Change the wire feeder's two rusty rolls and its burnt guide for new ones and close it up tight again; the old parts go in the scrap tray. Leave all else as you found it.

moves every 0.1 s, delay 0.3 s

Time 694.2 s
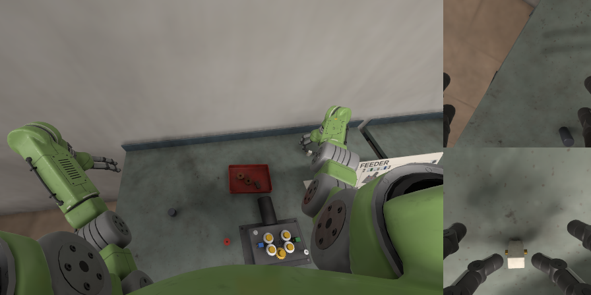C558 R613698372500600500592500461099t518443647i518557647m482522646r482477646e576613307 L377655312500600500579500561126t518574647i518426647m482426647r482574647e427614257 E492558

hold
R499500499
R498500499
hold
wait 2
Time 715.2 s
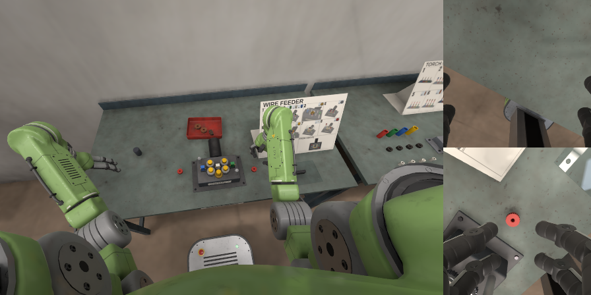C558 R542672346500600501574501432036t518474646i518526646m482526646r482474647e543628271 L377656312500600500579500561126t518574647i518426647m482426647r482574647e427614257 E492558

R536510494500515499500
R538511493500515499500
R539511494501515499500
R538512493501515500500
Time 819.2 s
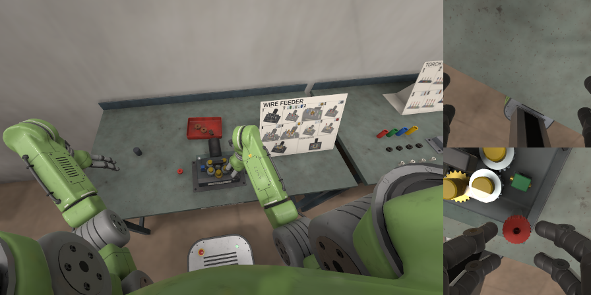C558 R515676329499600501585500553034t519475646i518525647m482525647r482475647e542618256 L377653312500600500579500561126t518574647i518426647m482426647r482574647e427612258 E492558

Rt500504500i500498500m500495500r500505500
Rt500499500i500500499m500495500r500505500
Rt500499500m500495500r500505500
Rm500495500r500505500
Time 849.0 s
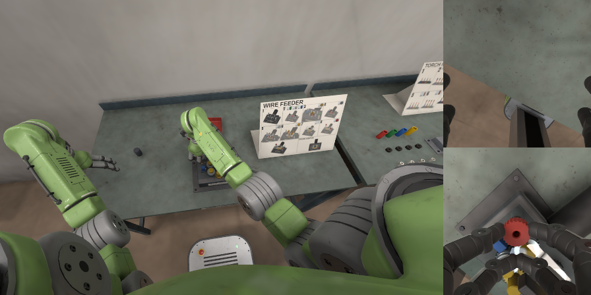C558 R473675345499600500552501586018t518483645i518517645m482504646r482495646e520613283 L377654312500600500579500561126t518574647i518426647m482426647r482574647e428612257 E492558

hold
R501501499
hold
R501501499
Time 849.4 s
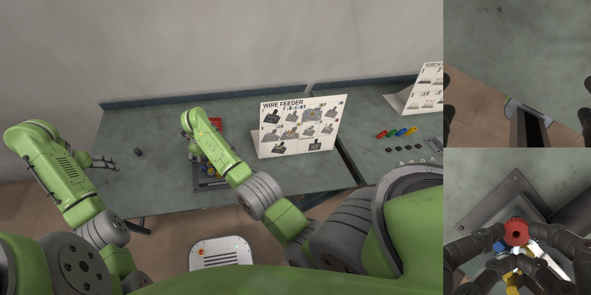C558 R473675345499600500552501586018t518483645i518517645m482504646r482495646e520613283 L377653312500600500579500561126t518574647i518426647m482426647r482574647e427612257 E492558

hold
R502501499
R502498499
R502497499
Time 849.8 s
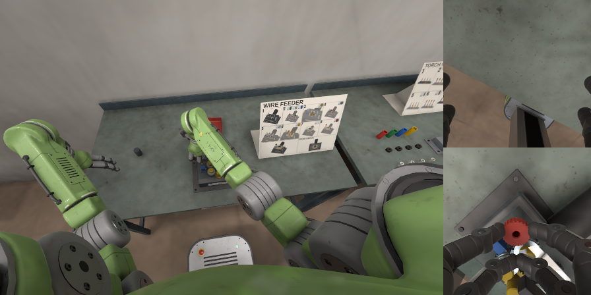C558 R473676345498600500552501586018t518483645i518517645m482504646r482495646e520614283 L377654312500600500579500561126t518574647i518426647m482426647r482574647e428613257 E492558

hold
hold
hold
hold
R502499499
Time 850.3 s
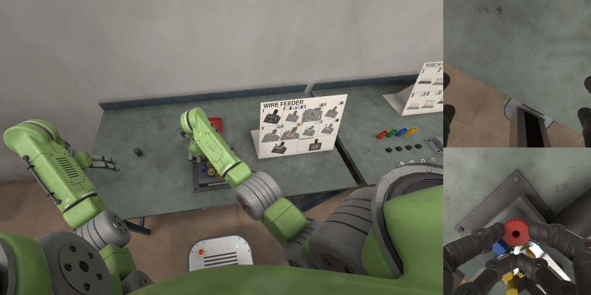C558 R473676345499600500552501586018t518483645i518517645m482504646r482495646e520614283 L377654312500600500579500561126t518574647i518426647m482426647r482574647e428612257 E492558

hold
R501500499
hold
hold
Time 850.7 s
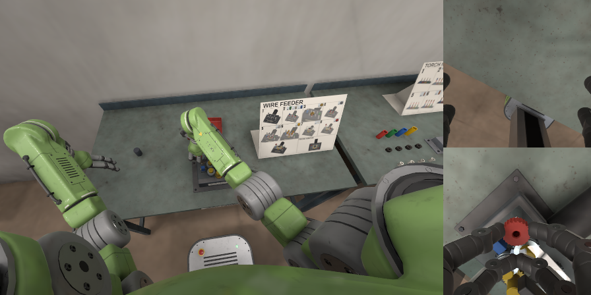C558 R472675345499600500552501586018t518483645i518517645m482504646r482495646e520614283 L377653312500600500579500561126t518574647i518426647m482426647r482574647e428613257 E492558

R501499499
hold
hold
hold
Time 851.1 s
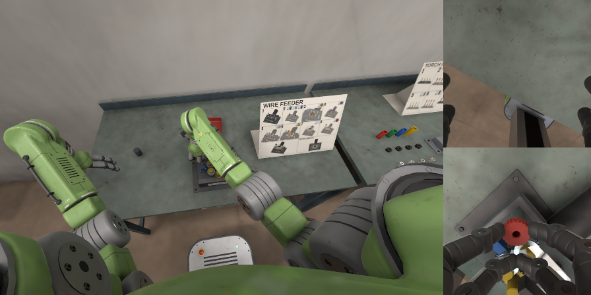C558 R472676345499600500552501586018t518483645i518517645m482504646r482495646e520614283 L377653312500600500579500561126t518574647i518426647m482426647r482574647e428612257 E492558

hold
hold
R501500499
hold
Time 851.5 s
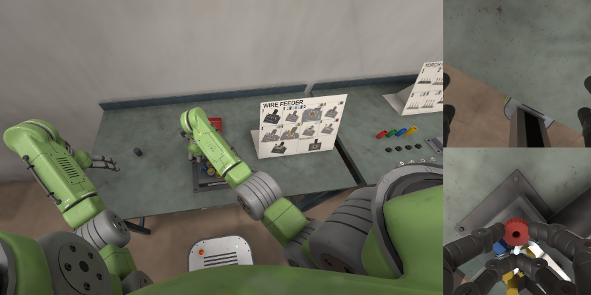C558 R472676345499600500552501586018t518483645i518517645m482504646r482495646e520614283 L377653312500600500579500561126t518574647i518426647m482426647r482574647e427612257 E492558

hold
R501500499
R501501499
hold
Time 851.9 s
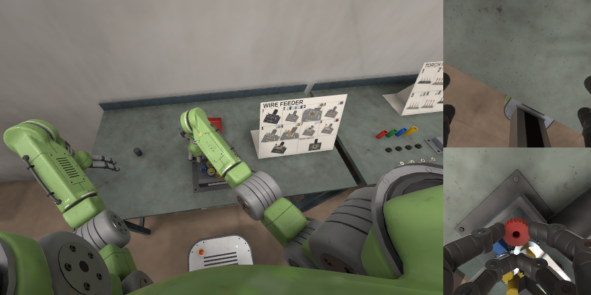C558 R472676345499600500552501586018t518483645i518517645m482504646r482495646e520614283 L377653312500600500579500561126t518574647i518426647m482426647r482574647e427612257 E492558

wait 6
R501500499
hold
hold
R501500499500506500500
R500500498500512500500
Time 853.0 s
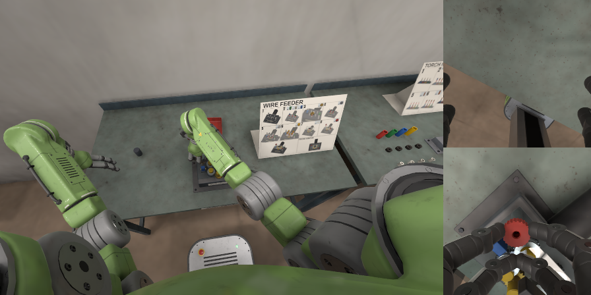C558 R472676345498600500552501586018t518483645i518517645m482504646r482495646e520614283 L377653312500600500579500561126t518574647i518426647m482426647r482574647e427613257 E492558

R499500497500519500500
R498500497500525500500
R498500497500527500500
R498501497500527500500
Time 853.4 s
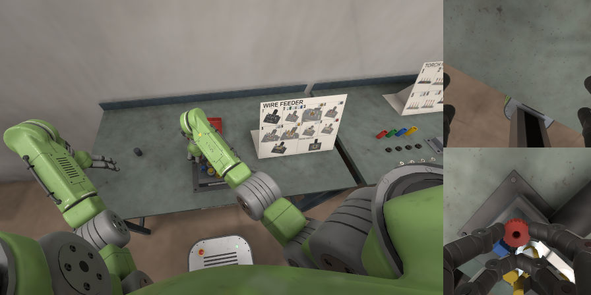C558 R472676345499600500562501579018t518483645i518517645m482504646r482495646e519614283 L377653312500600500579500561126t518574647i518426647m482426647r482574647e427613257 E492558

R498501497500527500500
R497500497500528500500
R497501498500528500500
R497501498500527500500
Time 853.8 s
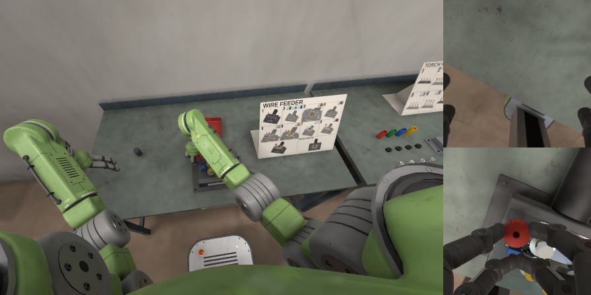C558 R470676344499600501588500548018t518483645i518517645m482504646r482495646e519616283 L377653312500600500579500561126t518574647i518426647m482426647r482574647e427613257 E492558

R498500498500527500500
R498500499500527501500
R498500499500527501500
R497500498500527500500
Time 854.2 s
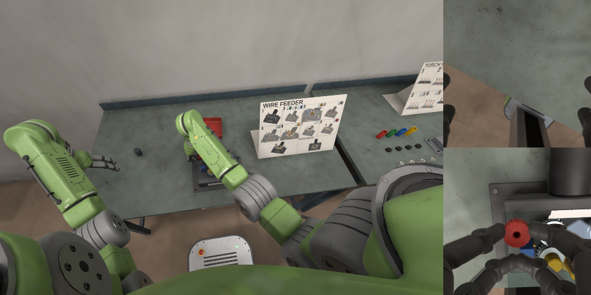C558 R469676344500600502600500508018t518483645i518517645m482504646r482495646e518617283 L377653312500600500579500561126t518574647i518426647m482426647r482574647e427613257 E492558

R497500499500528500500
R497500499499528500500
R497500500500527501500
R497500501500527501500
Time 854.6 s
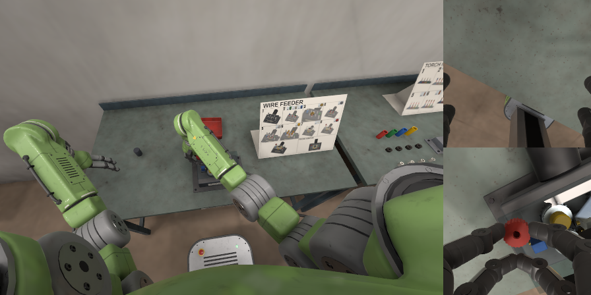C558 R468676344500600502595500467018t518483645i518517645m482504646r482495646e517619283 L377653312500600500579500561126t518574647i518426647m482426647r482574647e427613257 E492558

R498500501500527500500
R498500502500527500500
R498500503500527500500
R498499503500527501500
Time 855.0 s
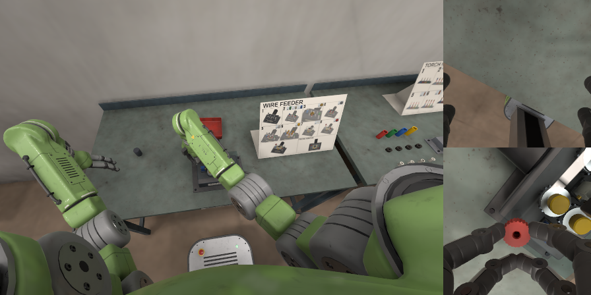C558 R466676345501600501573500432018t518483645i518517645m482504646r482495646e516620285 L377653312500600500579500561126t518574647i518426647m482426647r482574647e427613257 E492558

R498500503500527501500
R498500503500527500500
R499500503500527500500
R499500503501527501500
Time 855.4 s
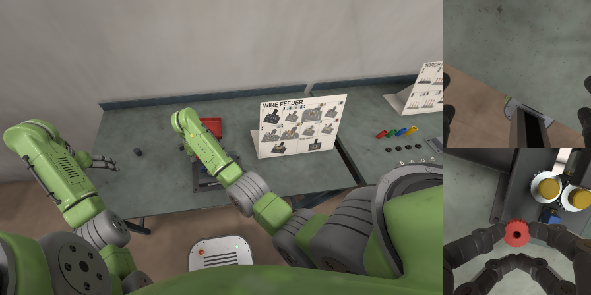C558 R466676346501600501540500408018t518483645i518517645m482504646r482495646e514620286 L377653312500600500579500561126t518574647i518426647m482426647r482574647e427613257 E492558

R500500503501528501500
R500501504500528500500
R501501504500527500500
R502500503500527500500
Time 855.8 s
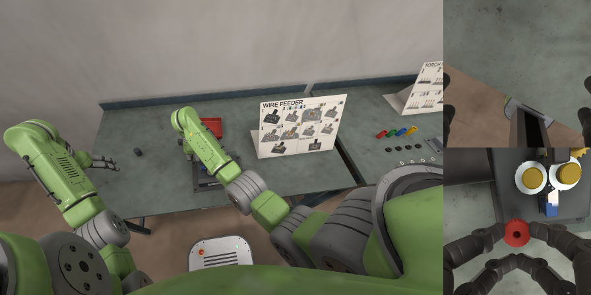C558 R465676347501600501500501400018t518483645i518517645m482504646r482495646e514621288 L377653312500600500579500561126t518574647i518426647m482426647r482574647e427613257 E492558

R502500503501527501500
R502500503501527501500
R502500503500527500500
R503500503500527500500
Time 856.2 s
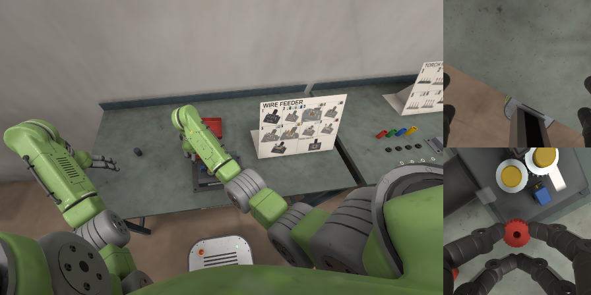C558 R466676349502600499459500409018t518483645i518517645m482504646r482495646e513622289 L377653312500600500579500561126t518574647i518426647m482426647r482574647e427613258 E492558

R503500503501527500500
R504500502501528500500
R504500502500528500500
R504501502500527500500
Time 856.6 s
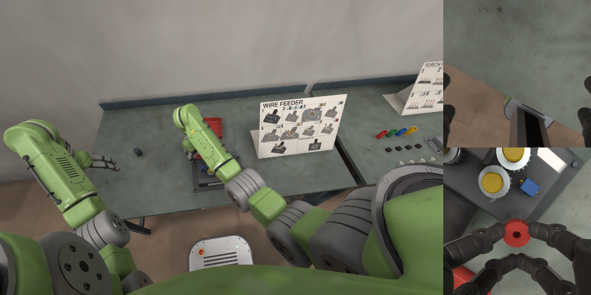C558 R467676350501600499426500432018t518483645i518517645m482504646r482495646e513623290 L377653312500600500579500561126t518574647i518426647m482426647r482574647e427613258 E492558

R505500502501527500500
R504500502501527500500
R504500501500527500500
R504500501500527500500
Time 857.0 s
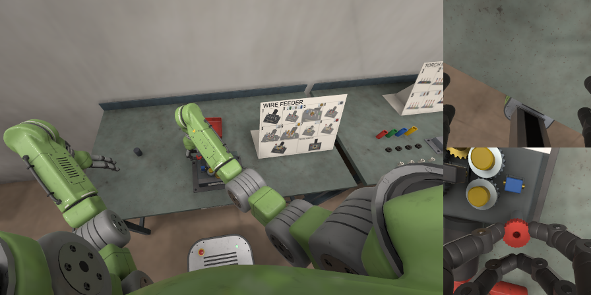C558 R468676351501600498405501468018t518483645i518517645m482504646r482495646e514624291 L377653312500600500579500561126t518574647i518426647m482426647r482574647e427613258 E492558

R504501501501527500500
R505501501501528500500
R505501500501528500500
R505501500500527500500
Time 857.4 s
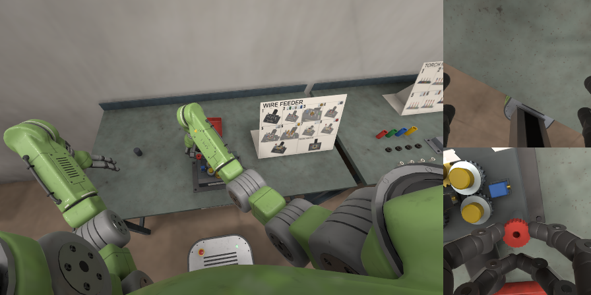C558 R469676351501600498400501508018t518483645i518517645m482504646r482495646e515625291 L377653312500600500579500561126t518574647i518426647m482426647r482574647e427613258 E492558

R505501500500527500500
R505501499501528500500
R505501498501528500500
R505501498500527500500
